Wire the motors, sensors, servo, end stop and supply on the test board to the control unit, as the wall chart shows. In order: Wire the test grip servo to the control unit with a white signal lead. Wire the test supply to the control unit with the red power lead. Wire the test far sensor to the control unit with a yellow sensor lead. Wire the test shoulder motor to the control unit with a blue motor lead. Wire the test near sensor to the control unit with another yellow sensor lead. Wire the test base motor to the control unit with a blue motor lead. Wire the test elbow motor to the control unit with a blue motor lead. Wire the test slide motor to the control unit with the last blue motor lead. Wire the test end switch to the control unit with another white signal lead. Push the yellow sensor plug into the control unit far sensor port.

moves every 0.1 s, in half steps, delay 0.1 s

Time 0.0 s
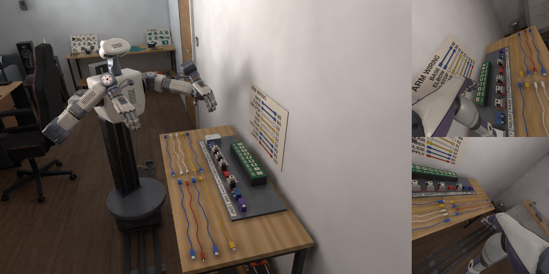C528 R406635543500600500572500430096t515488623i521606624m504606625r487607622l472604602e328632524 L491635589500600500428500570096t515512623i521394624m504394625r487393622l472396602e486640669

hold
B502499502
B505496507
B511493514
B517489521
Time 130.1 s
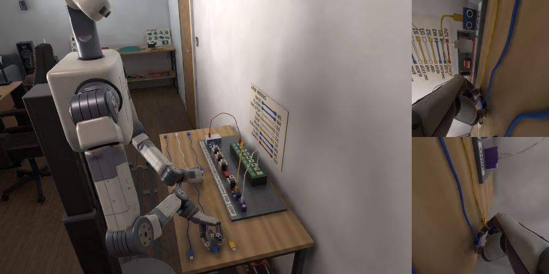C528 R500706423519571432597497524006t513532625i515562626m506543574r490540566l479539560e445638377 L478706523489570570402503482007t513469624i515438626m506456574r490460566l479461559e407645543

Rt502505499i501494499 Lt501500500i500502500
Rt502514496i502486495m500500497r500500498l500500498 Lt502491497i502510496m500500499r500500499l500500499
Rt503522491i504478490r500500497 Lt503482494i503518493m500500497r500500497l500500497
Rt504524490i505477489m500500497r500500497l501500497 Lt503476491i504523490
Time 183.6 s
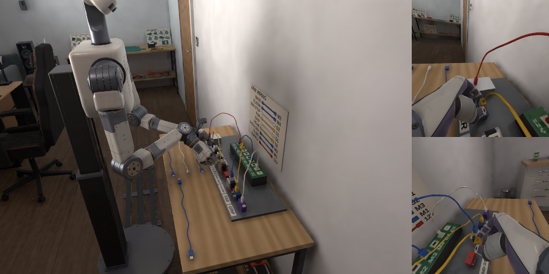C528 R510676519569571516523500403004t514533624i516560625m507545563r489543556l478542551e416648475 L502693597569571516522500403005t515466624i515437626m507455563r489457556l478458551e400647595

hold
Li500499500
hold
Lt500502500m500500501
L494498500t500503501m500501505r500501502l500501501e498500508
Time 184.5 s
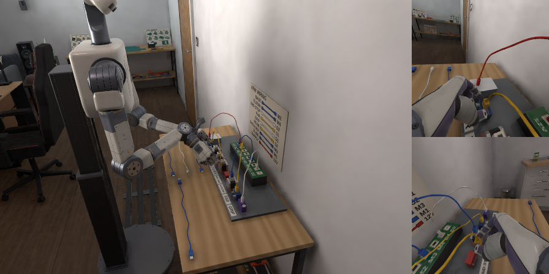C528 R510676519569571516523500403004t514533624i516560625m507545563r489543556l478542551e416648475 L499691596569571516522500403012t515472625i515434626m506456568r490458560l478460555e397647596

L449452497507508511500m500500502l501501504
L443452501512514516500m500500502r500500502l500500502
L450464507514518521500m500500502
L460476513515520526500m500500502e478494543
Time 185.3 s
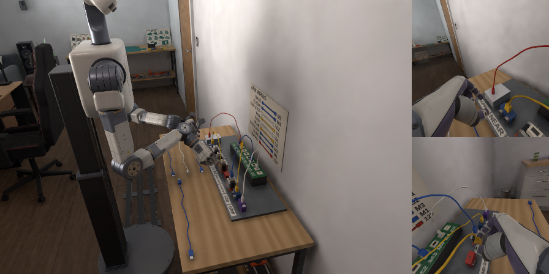C528 R510676519569571516523500403004t514533624i516560625m507545563r489543556l478542551e416648475 L482679599552584515498519402012t515473625i515434626m506457573r490460566l478461560e385646608

L469486513518522529500
L471486514517522526500
Rt501512496i502491497 L471486514517522526500
L471486514517522526500
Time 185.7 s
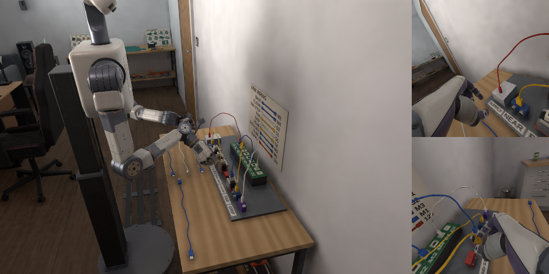C528 R510676519569571516523500403004t514533624i516560625m507545563r489543556l478542551e416648475 L475676602538590519479528406012t515473625i515434626m506457574r490460566l478461560e383644615

L471486514517522526500
L471486514517522526500
L471486514517522526500e498482539
L471486512515520526500
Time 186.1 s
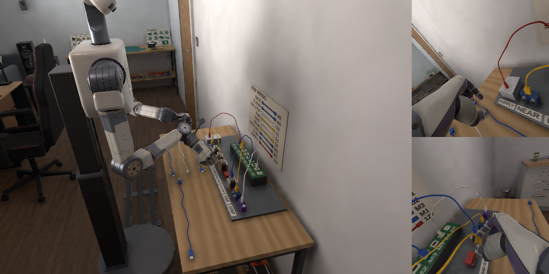C528 R510676519569571516523500403004t513534624i517561625m507545563r489543556l478542551e416648475 L468674604525594525459533415012t515473625i515434626m506457574r490460566l478461560e381641622

L474488511514518523500
L479492508511516518500
L486494506509512513500
Rt503510497i501489497 L492496504506506508500
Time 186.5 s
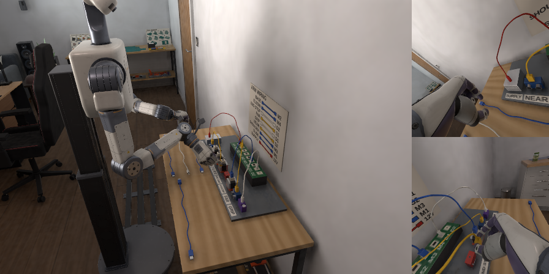C528 R510676519569571516523500403004t513534624i517561625m507545563r489543556l478542551e416648475 L463672607514594531445533424012t515473625i515434626m506457574r490460566l478461560e380638628

hold
L500500500
hold
hold
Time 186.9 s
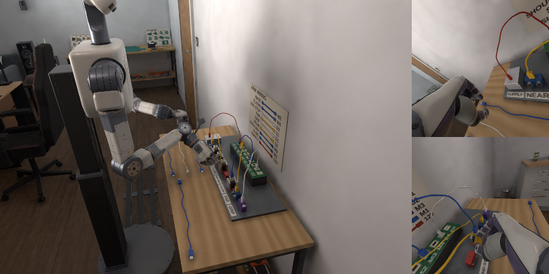C528 R510676519569571516523500403004t514534624i516561625m507545563r489543556l478542551e416648475 L463671607512594532443533425012t515473625i515434626m506457574r490460566l478461560e380637629

B500503500
B500514500
B500529500
R498500508500502500500 B500542500
R496498511 B499552500
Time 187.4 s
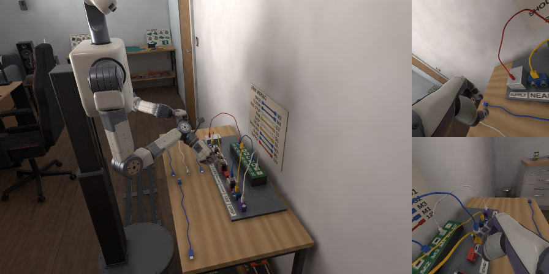C528 R509676524569571516523501403004t514534624i516561625m507545563r489543556l478542551e415648481 L462671611512594533443534425012t515473625i515434626m506457574r490460566l478461560e379638634

B499557500
B500557500
B500553500
B500545500
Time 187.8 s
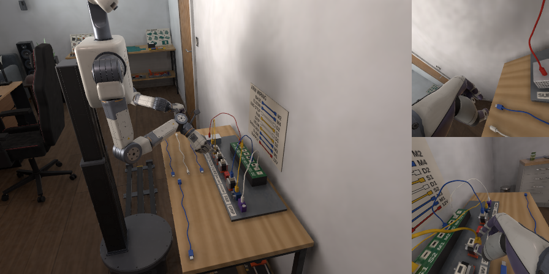C528 R502676549569571516522500402004t514534624i516561625m507545563r489543556l478542551e409648505 L456671637513594532443533425012t515473625i515434626m506457574r490460566l478461560e373637658

B500533500
B500518500
hold
hold
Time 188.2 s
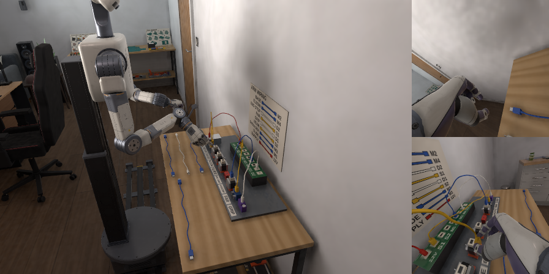C528 R499676565569571515522500402004t514534624i516561625m507545563r489543556l478542551e406648520 L452672652513594532443533425012t515473625i515434626m506457574r490460566l478461560e370637673

hold
hold
hold
hold
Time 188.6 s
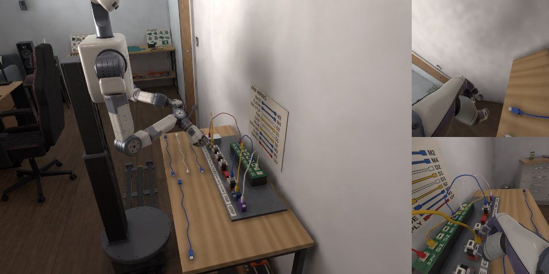C528 R500676562569571516522501402004t514534624i516561625m507545563r489543556l478542551e406648519 L453671650512594532443533425012t515473625i515434626m506457574r490460566l478461560e370637672

hold
hold
hold
hold
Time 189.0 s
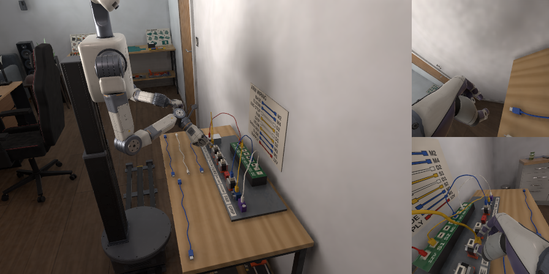C528 R500676563569571516522500402004t514534624i516561625m507545563r489543556l478542551e406648519 L453671651513594532443533425012t515473625i515434626m506457574r490460566l478461560e370637673

hold
R499482497
R499462491
R497432482
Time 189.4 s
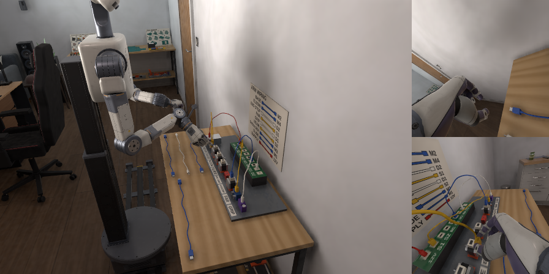C528 R499675563569571516522500402004t514534624i516561625m507545563r489543556l478542551e406648519 L453671651513594532443533425012t515473625i515434626m506457574r490460566l478461560e370637673

R494410479e505500489
R493394477e514498490
R496390478t503513496i502487495e520498496
R507390479t503515495i502484494e531498508
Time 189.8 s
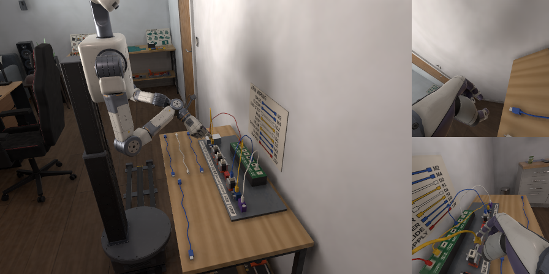C528 R498659559569571516522501402004t514534624i516561625m507545563r489543556l478542551e407648517 L453671651513594532443533425012t515473625i515434626m506457574r490460566l478461560e370637673

R520394483498500499500t503518494i502482493e548496519
R547410496t503520493i503481492e570492532
R576432511t504522492i504479491e583486543
R595462523t502515495i502485495e584480547
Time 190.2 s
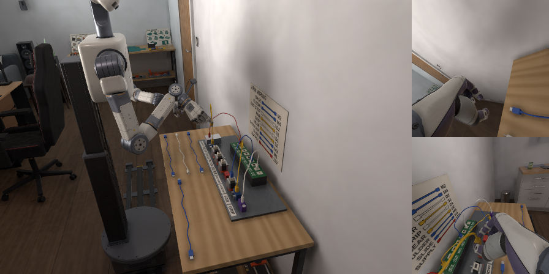C528 R502638556569571516522500402004t514534624i516560625m507545563r489543556l478542551e416647521 L452671651513594532443533425012t515473625i515434626m506457574r490460566l478461560e370637673

R605482533t502510497i500490497e580474546
R606496535t502512497e575472542
R606502535t502514496i502486495e572468539
R603512534t503517495i503483494
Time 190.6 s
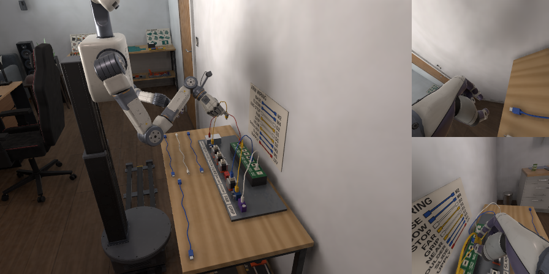C528 R522633562569571515522500402004t514534624i516561625m507545563r489543556l478542551e432642530 L453671651513594532443533425012t515473625i515434626m506457574r490460566l478461560e370637673

R595524532t503519494i503481493
R578546526t503521492i504479491e549472505
R559566518t503523491i504477490e536480490
R533578508e518492483
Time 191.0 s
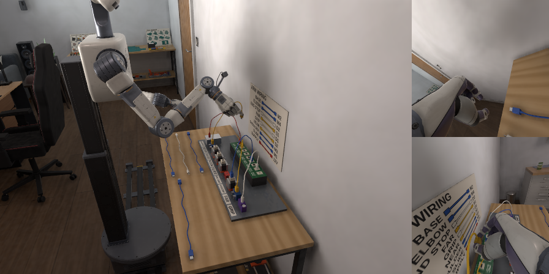C528 R541637568569571515522500402003t514534624i516560625m507545563r489543556l478542551e444636536 L453671651513594532443533425012t515473625i515434626m506457574r490460566l478461560e370637673

R513584504t504523491e507500477
R502584501t508522492i495478490e498504479
R498582499t512520492i494479490e491508487
R497580501
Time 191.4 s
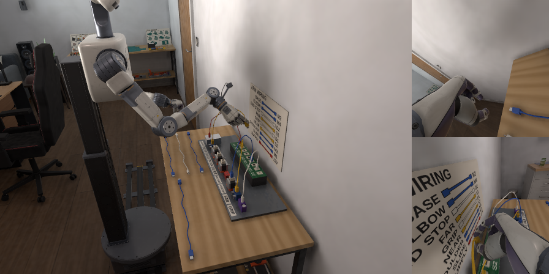C528 R546653570569571515522500402000t509537623i525558625m507545563r489543556l478542551e447635532 L453671651513594532443533425012t515473625i515434626m506457574r490460566l478461560e370637673

R496576499t513515495i499484494
R496572499t507511497i501492498
R496568499t502512496
R496564499t498511497i501491497
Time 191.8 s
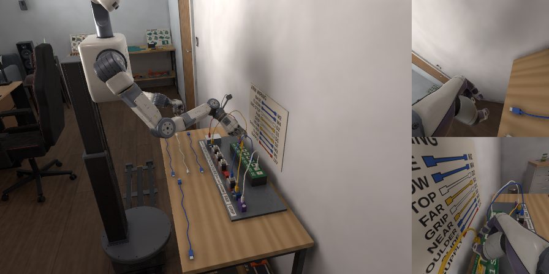C528 R545668569569571515522500402004t520533624i516560625m507545563r489543556l478542551e444636533 L453671651512594532443533425012t515473625i515434626m506457574r490460566l478461560e370638673

R496558499
R498550499t498510497i502489496
R497540501t498512496
R497528501
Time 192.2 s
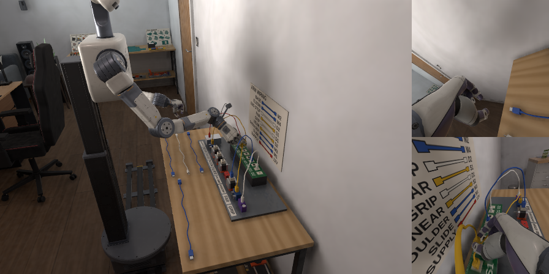C528 R545680569569571515522500402004t518534624i515561626m507545563r489543556l478542551e443636534 L453671651513594532443533425012t515473625i515434626m506457574r490460566l478461560e370638673

R497518501
R499510502t499513496i503485495
Rt499515495i503483494
Rt499517494i503480493
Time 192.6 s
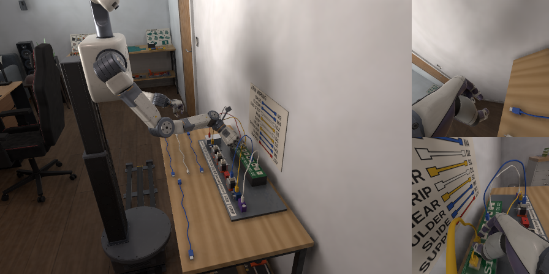C528 R544684569569571515522500402003t518535624i516562626m507545563r489543556l478542551e443636535 L453671651513594532443533425012t515473625i515434626m506457574r490460566l478461560e370638673

R500502500t500519493i503478492
Rt500522491i504476490
R500502500497500503500t500523491i504475490
R499504502493500510500
